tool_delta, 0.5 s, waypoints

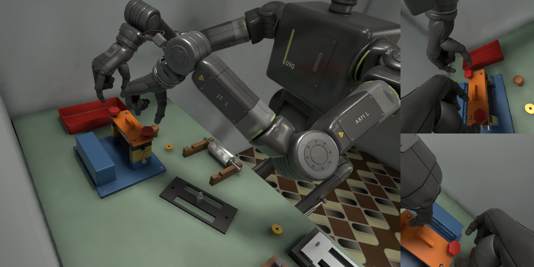R -190 362 609, 0 100 0, -72 0 -69, 28, tips 15 17 124, 15 76 125, 6 44 74, -10 41 66, -21 39 60. L -84 361 535, 0 100 0, 89 0 -46, 28, tips 15 -17 124, 15 -76 125, 6 -44 74, -10 -40 66, -22 -39 60. Base. Camera 544, 9 60 80, 99 -14 0

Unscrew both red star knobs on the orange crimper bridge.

R501500542501499500499t500500500i501501500m500500500r500500500l500500500 L499501543500500500501t500500500i500500500m500500500r500500500l500500500 B500500500
